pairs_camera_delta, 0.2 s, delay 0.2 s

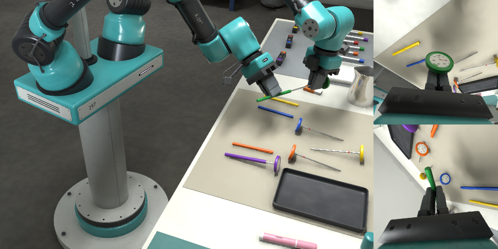R 244 -93 1184, 53 85 1, -32 19 93, 8. L 380 -119 1239, -11 84 54, 46 52 -72, 3. Camera 750, 1 -80 -59

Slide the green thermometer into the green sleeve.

R: position x=+0 y=+0 z=+0 grip=-8 | L: position x=-42 y=+12 z=-18 rotation rx=+0.1 ry=+0.2 rz=+0.0 grip=-3
